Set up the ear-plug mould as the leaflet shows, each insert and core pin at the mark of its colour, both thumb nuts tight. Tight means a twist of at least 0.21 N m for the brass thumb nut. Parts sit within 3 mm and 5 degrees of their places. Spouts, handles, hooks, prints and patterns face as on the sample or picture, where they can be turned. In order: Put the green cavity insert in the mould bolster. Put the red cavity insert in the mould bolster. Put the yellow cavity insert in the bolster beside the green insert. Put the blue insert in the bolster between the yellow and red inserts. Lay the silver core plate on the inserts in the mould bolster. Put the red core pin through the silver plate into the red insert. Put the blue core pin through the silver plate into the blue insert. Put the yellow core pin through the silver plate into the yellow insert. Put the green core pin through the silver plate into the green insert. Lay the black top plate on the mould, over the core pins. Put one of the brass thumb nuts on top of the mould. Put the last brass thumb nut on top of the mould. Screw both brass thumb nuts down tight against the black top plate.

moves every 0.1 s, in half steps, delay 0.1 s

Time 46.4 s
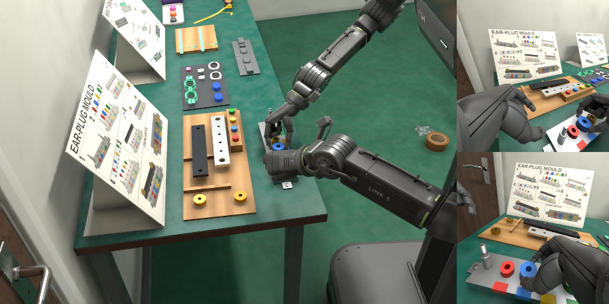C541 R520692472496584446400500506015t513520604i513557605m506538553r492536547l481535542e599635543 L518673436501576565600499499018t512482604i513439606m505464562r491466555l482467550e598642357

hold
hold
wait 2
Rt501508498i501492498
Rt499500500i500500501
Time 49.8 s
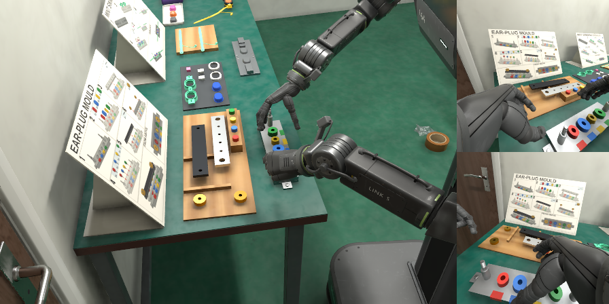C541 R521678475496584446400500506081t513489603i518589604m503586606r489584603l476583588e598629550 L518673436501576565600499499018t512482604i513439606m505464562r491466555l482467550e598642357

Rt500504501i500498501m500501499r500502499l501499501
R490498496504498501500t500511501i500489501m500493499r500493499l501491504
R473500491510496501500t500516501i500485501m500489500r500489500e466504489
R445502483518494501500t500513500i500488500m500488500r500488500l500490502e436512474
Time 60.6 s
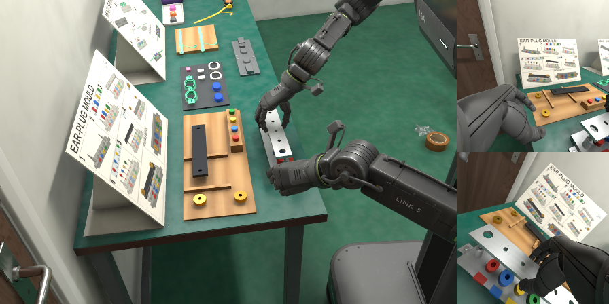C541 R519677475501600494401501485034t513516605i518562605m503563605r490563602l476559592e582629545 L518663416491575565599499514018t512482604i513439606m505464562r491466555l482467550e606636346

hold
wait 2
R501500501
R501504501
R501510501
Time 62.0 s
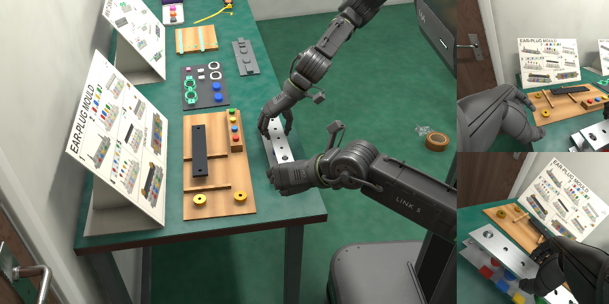C541 R520684475502600494401501486034t513516605i518562605m503563605r490563602l476559592e584631544 L518663416491575565599499514018t512482604i513439606m505464562r491466555l482467550e606636346

R501514501
R501510501501502501500
hold
hold
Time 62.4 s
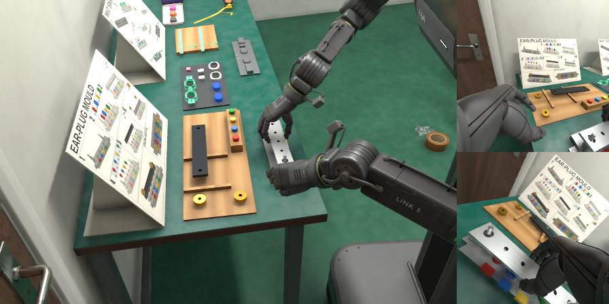C541 R520687475502600494401501486034t513516605i518562605m503563605r490563602l476559592e585632543 L518663416491575565599499514018t512482604i513439606m505464562r491466555l482467550e606636346

hold
R501498499
R503502497503500500500
R503506497
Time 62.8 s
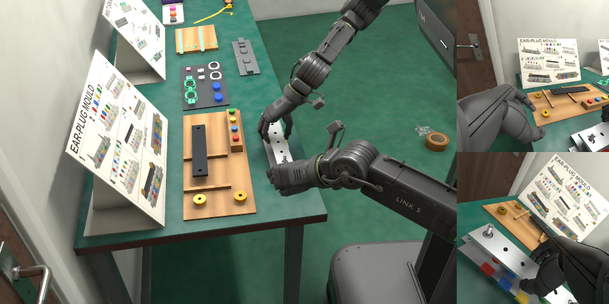C541 R520687475501600495401501486034t512516605i518562605m503563605r490563602l476559592e585632543 L518663416491575565599499514018t512482604i513439606m505464562r491466555l482467550e606636346

R503510497503500500500
R501514499
R501514499e496502496
R503510500e496500499
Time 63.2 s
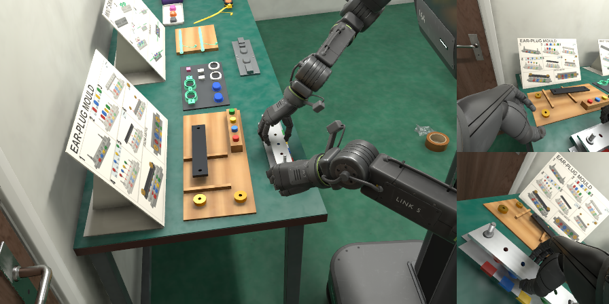C541 R520689475502600496401501487034t512516605i518562605m503563605r490563602l476559592e585633542 L518663416491575565599499514018t512482604i513439606m505464562r491466555l482467550e606636346

hold
hold
hold
Rt501523494i499487497m500493498r500496499
R501500499t500508499i500495500m500498500r500499500
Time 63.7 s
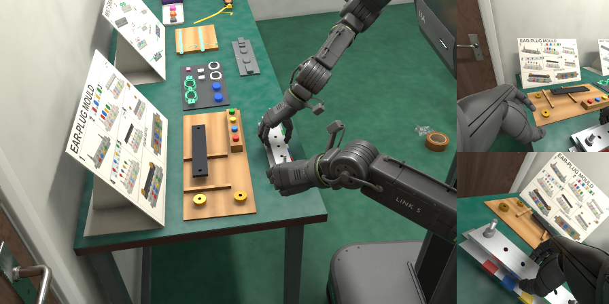C541 R520690475502600496401501487034t512516605i518562605m503563605r490563602l476559592e584633542 L518663416491575565599499514018t512482604i513439606m505464562r491466555l482467550e606636346

Rt500499500i500501500m500501500r500501500l500501500
Rt500499500r500502500l500502500
Rt500499500i500502500m500502500r500502500l500503500
Rt500499500i500502500m500503500r500503500l500503500
R501498501t500494500i500506500m500505500r500505500l500507500
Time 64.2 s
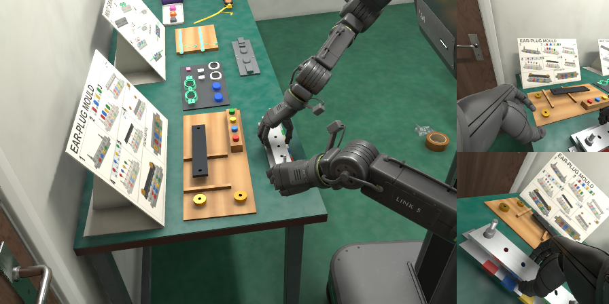C541 R520690474502600496401501486040t512513605i518565606m503565606r490565602l476561592e584633542 L518663416491575565599499514018t512482604i513439606m505464562r491466555l482467550e606636346

Rl501508500
Rt500497500i500503500
Rl500505500
R503496500t501501500
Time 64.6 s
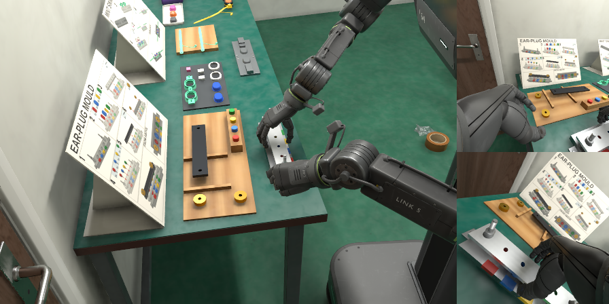C541 R520690475502600496401501486049t512508605i518570605m503569606r490569602l477570592e584633542 L518663416491575565599499514018t512482604i513439606m505464562r491466555l482467550e606636346

R503486500
R503470500
R501446501t500501500
R501428501
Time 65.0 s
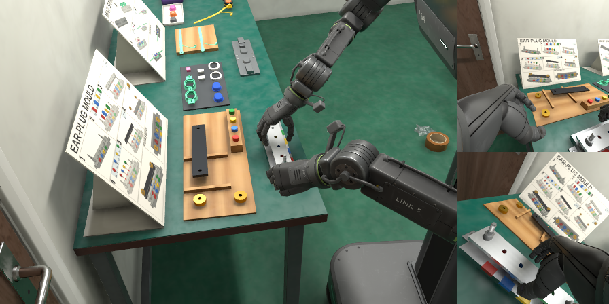C541 R520686475501600496401501487048t513509605i518570605m503569606r490569602l476572592e584632543 L518663416491575565599499514018t512482604i513439606m505464562r491466555l482467550e606636346

R501430499
R503444500
R501466499
hold
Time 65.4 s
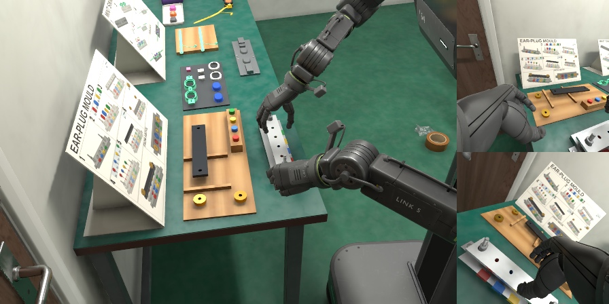C541 R520676475501600496401501486048t513509605i518570605m503569606r490569602l476572592e582629545 L518663416491575565599499514018t512482604i513439606m505464562r491466555l482467550e606636346

R503494500
hold
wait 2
Ri500501500m500499500
Rt500495501i499506501m500490496r500495499l501498500
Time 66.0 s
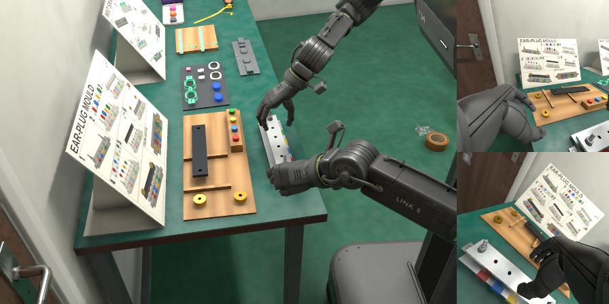C541 R520675475502600496401501486048t513509605i518570605m503569606r490569602l476572592e582629545 L518663416491575565599499514018t512482604i513439606m505464562r491466555l482467550e606636346

Rt500488500i497513500m501475483r500480491l502485499
Rt500483499i496516499m502471467r501466471l505467487
Rt500485498i496512498m502480464r502472459l505465469
Ri498507498m501492479l503478463
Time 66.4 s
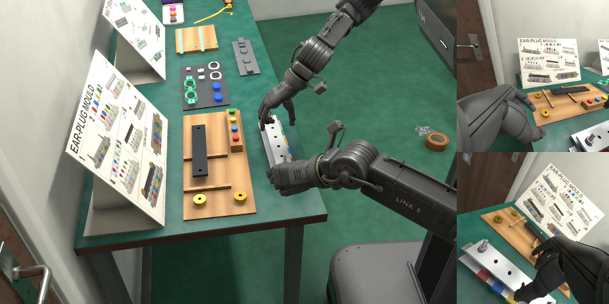C541 R520675475502600496401501486055t513495605i515585605m504540580r491540583l480545585e582629545 L518663416491575565599499514018t512482604i513439606m505464562r491466555l482467550e606636346

Ri499502499m500498492l500495474
Rm500500496l500501488
Rm500500496r500500496l501501496
Rl501500498
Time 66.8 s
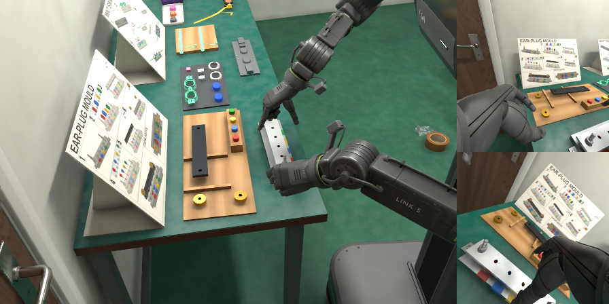C541 R520675475502600496401501486059t513489603i513586605m505537564r491533559l482533552e582629545 L518663416491575565599499514018t512482604i513439606m505464562r491466555l482467550e606636346

R499498501499504501500t500509501i500495500
R496500504496508501500t500515501i500489500l500500499
R492500509490516504500t500515501i500490500
R486502514485526507500t500512500i500494499
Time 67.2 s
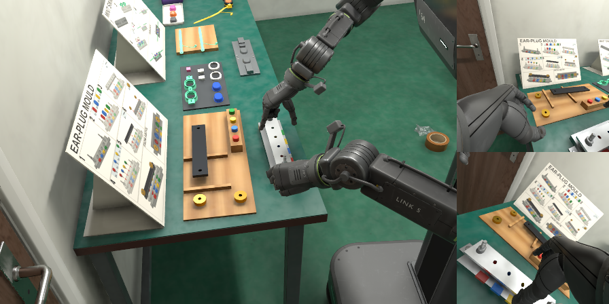C541 R519675475501600495401500489043t513500604i513576607m505536562r491533556l482533550e583630545 L518663416491575565599499514018t512482604i513439606m505464562r491466555l482467550e606636346

R481502520480534509500t500513500i500493499e521504504
R479502522478538509500t500513500i500490500
R478502523476538510500i500489500
R479504522475540512500t500502500i500495500
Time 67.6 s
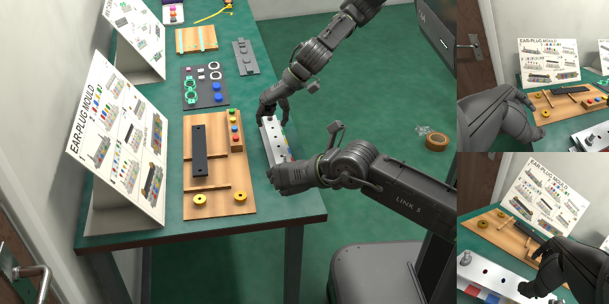C541 R516676478494598484400496509023t513516605i513566606m505536562r491533556l482533550e587631545 L518663416491575565599499514018t512482604i513439606m505464562r491466555l482467550e606636346

R479504522476540513500t500502500i500496500
R479502522476540513500t500505499i500493499r500501499
R478502523478540512500t500501500i500498500r500501500
R478504523476540510500
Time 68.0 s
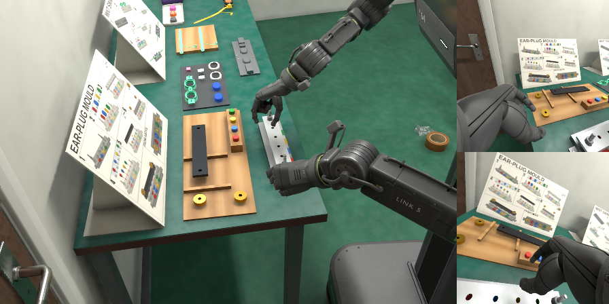C541 R512676481482594472406492532015t513520604i513559605m505536562r492534555l482533550e592634543 L518663416491575565599499514018t512482604i513439606m505464562r491466555l482467550e606636346

R479504522476540510500
R479504519476540510500e521522476
R481504520478540512500e519522474
R479504522478540512500
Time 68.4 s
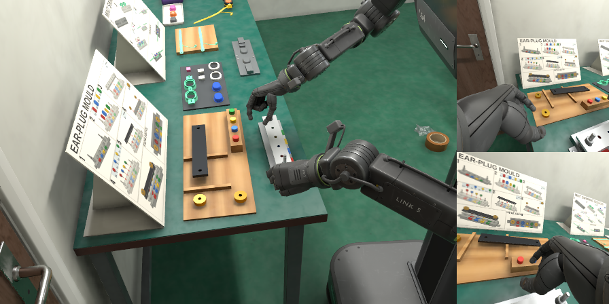C541 R507677484470589465416493554017t513518605i513560606m505536562r492534556l482533550e596637539 L518663416491575565599499514018t512482604i513439606m505464562r491466555l482467550e606636346

R479504522478540512500
R479504519476540510500
R481504517479536510500
R486504514483530509500
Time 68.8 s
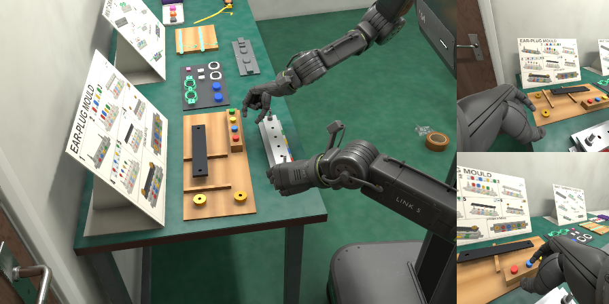C541 R503677488456581462432497573017t513518605i513560606m505536562r492534556l482533550e599641533 L518663416491575565599499514018t512482604i513439606m505464562r491466555l482467550e606636346

R490502510487520507500
hold
hold
hold
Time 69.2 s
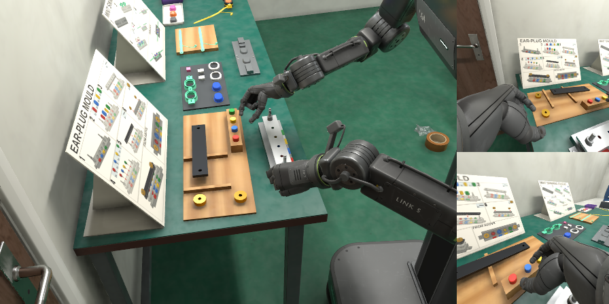C541 R501678489449577462440500580017t513518605i513560606m505536562r492534556l482533550e600643530 L518663416491575565599499514018t512482604i513439606m505464562r491466555l482467550e606636346

hold
R490512490500496500500
R477528481500492500500
R464544474500488500500
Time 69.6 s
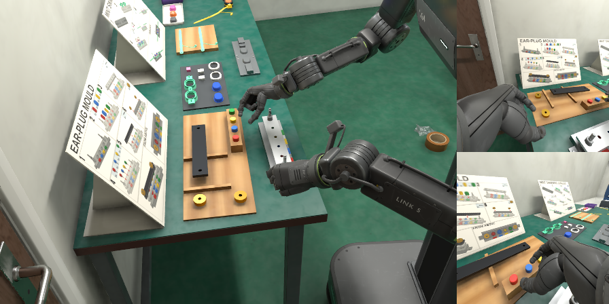C541 R499680488449577461439500579017t513518605i513560606m505536562r492534556l482533550e598643529 L518663416491575565599499514018t512482604i513439606m505464562r491466555l482467550e606636346

R460554470500486500500e460504475
R468552475e466504478
R481544485500494500500
R493528493
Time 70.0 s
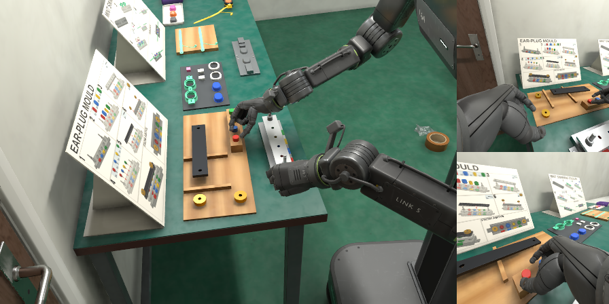C541 R493689484452577458434500575017t513518605i513560606m505536562r492534556l482533550e593644525 L518663416491575565599499514018t512482604i513439606m505464562r491466555l482467550e606636346

hold
hold
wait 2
Rt500505500i499495500
hold
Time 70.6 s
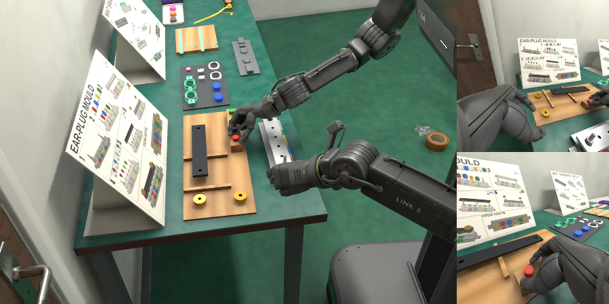C541 R493690483452577457434500575017t513519605i513560606m505536562r492534556l482533550e592645524 L518663416491575565599499514018t512482604i513439606m505464562r491466555l482467550e606636346

Rt500505500i500494500
Rt500505500i501494500
Rt500504500i501494500
Rt500505500i501494500
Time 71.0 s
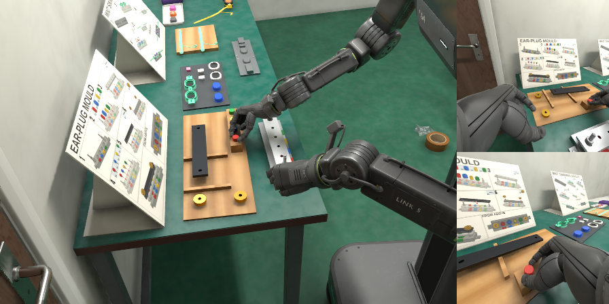C541 R493690483452577457434500575008t513525605i513553606m505536562r492534556l482533550e592645524 L518663416491575565599499514018t512482604i513439606m505464562r491466555l482467550e606636346

Rt500503499i500495499
Rt501509497i501491496m500500498r500500498l500500499
Rt501514495i502487494m500500497l500500498
Ri502487495r500500497l501500498
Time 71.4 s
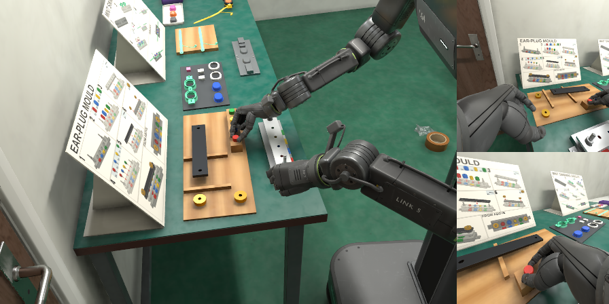C541 R493690483452577457434500575006t513525605i513551605m505536561r492534555l482533550e592645524 L518663416491575565599499514018t512482604i513439606m505464562r491466555l482467550e606636346

R501490501t501514496m500500497l501500498
R501472501r500500498l501500498
R503454500m500500497r500500498l500500498
R504438499r500500498l500500498
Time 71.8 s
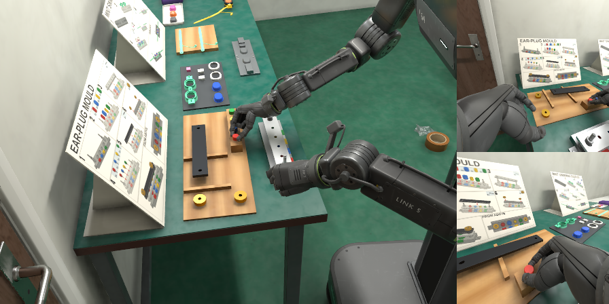C541 R493688483452577457434500575005t513526604i513551605m505537558r492534552l483533547e592644525 L518663416491575565599499514018t512482604i513439606m505464562r491466555l482467550e606636346

R513440493500490500500
R527456481500476500500m500500498r500500498l500500498
R541476472500464500500e508476552
R549488464500456500500
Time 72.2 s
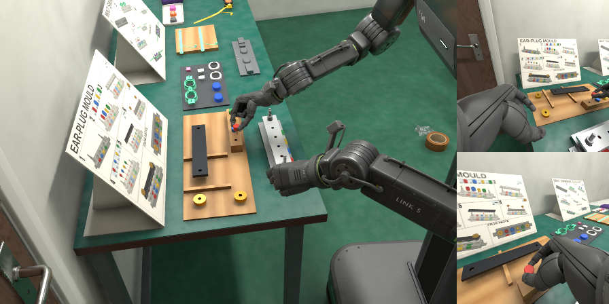C541 R495679481455577454428500570005t513526604i513551605m505537555r492534550l482533545e593642531 L518663416491575565599499514018t512482604i513439606m505464562r491466555l482467550e606636346

R553494462500452500500m500501498r500501498l500501499
R554498461500452500500
R554498461499452501500
R553500459499452501500
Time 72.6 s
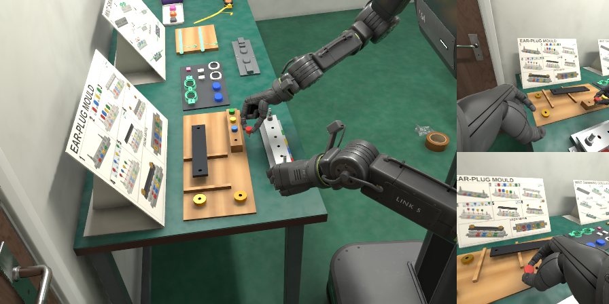C541 R504678475469577444412500548006t513526604i513551605m505538553r492535548l482534544e594637539 L518663416491575565599499514018t512482604i513439606m505464562r491466555l482467550e606636346

R552498461499452499500
R552498461499450499500
R552498461500450500500
R552498461500452500500
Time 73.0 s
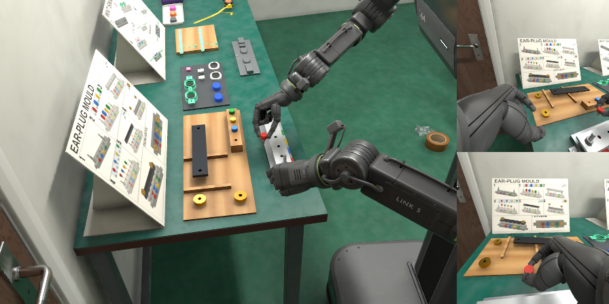C541 R513678467486577438402500522006t513526604i513551605m505538553r492535548l482534543e592632545 L518663416491575565599499514018t512482604i513439606m505464562r491466555l482467550e606636346

R546506467500458500500
R535518475499470499500
R520524485499482499500
hold
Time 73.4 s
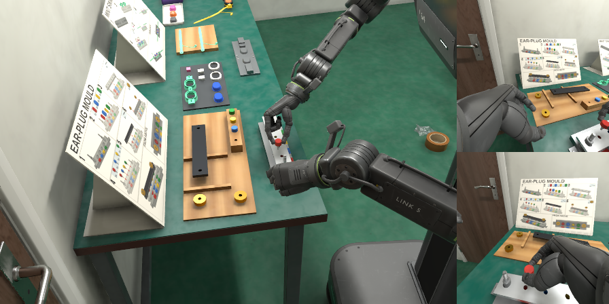C541 R521680462500577436400500500006t513526604i513551605m505538553r492535548l482534543e589629548 L518663416491575565599499514018t512482604i513439606m505464562r491466555l482467550e606636346

R506506497500496500500
Re492496503
R503500500
hold
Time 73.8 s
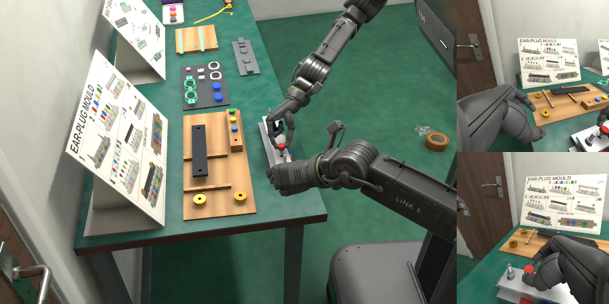C541 R521681461502577436400500497006t513526604i513551605m505538553r492535548l482534543e588628548 L518663416491575565599499514018t512482604i513439606m505464562r491466555l482467550e606636346

hold
R500506500
R501514501
R503522500
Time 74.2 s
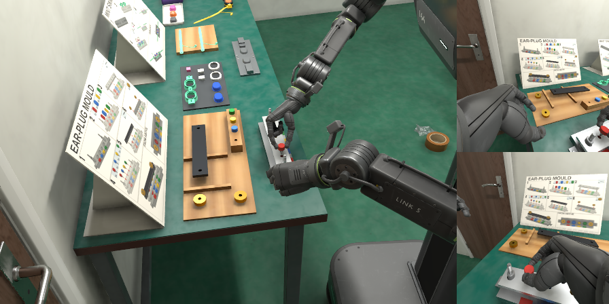C541 R521682461502577436400500497006t513526604i513551605m505538553r492535548l482534543e587629548 L518663416491575565599499514018t512482604i513439606m505464562r491466555l482467550e606636346

R503526500
R503528500
R503524500
R503516500
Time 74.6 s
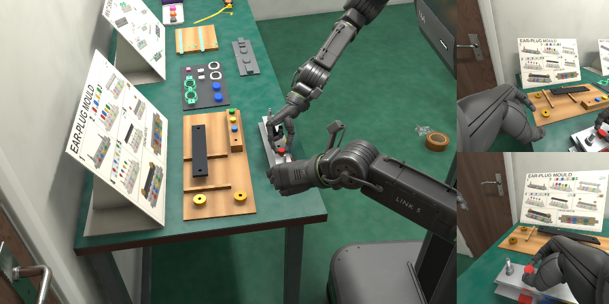C541 R521687461502577436400500497006t513526604i513551605m505538553r492535548l482534543e588630546 L518663416491575565599499514018t512482604i513439606m505464562r491466555l482467550e606636346

hold
hold
hold
hold
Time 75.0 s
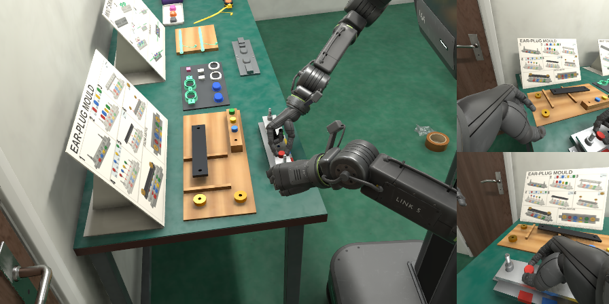C541 R521688461502577436400500497006t513526604i513551605m505538553r492535548l482534543e588631546 L518663416491575565599499514018t512482604i513439606m505464562r491466555l482467550e606636346

R500500500
Rt500510497i502490497r500501499l500501499
Rt500504499i501497499r500501500l500501500
Rt500499500i500501500r500499500l500500501
Ri499501500r500499500l500499501
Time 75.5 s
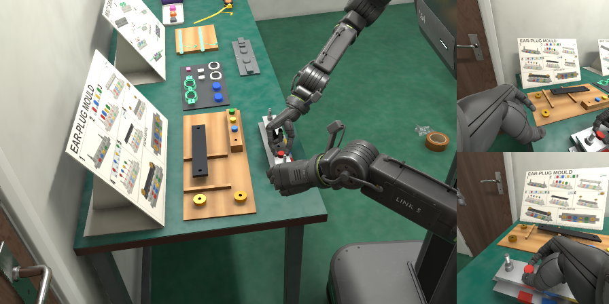C541 R521688461502577436400500497007t513525604i513553605m505538553r492535548l482535543e588631546 L518663416491575565599499514018t512482604i513439606m505464562r491466555l482467550e606636346

Rt500498500i500501500l500499500
Rt500497500i500502500
Rt500495500i500505500m500500501r500500501l501500501
Rt499495500i499506500m500499504r500500503
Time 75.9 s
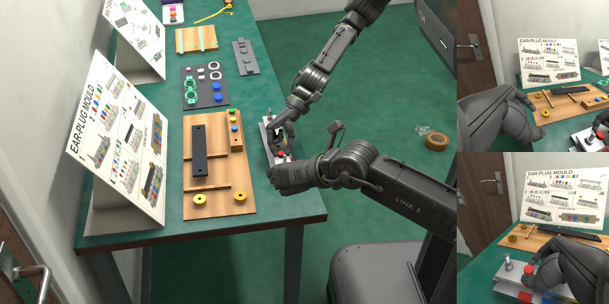C541 R521688461502577436400500497011t514522604i513555605m505538553r492534548l482534544e588631546 L518663416491575565599499514018t512482604i513439606m505464562r491466555l482467550e606636346

Rt499495500i499506500m500500505r500499503l501499504
Ri499505500m500500505r500500505l500500503
R501498501t499500500m500500502r500500504l500499502
R501482504t500502500i500499500m500500502r500500503l500500501
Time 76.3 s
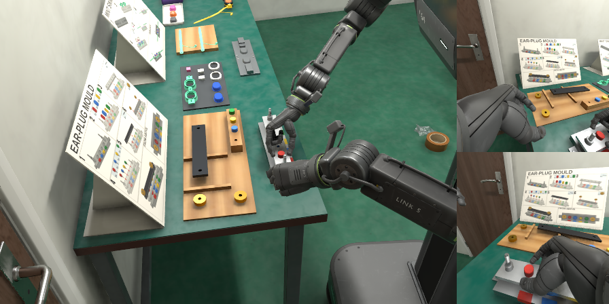C541 R521688461502577436400500497019t513518604i512561605m505537559r492534553l482533547e588631546 L518663416491575565599499514018t512482604i513439606m505464562r491466555l482467550e606636346

R500462511499502501500t500502500m500500502l500500501
R495446528499508501500r500500502l500500501
R490442545499518501500i500498500m500500502l500500501
R480458556500530500500i500499500l500500501
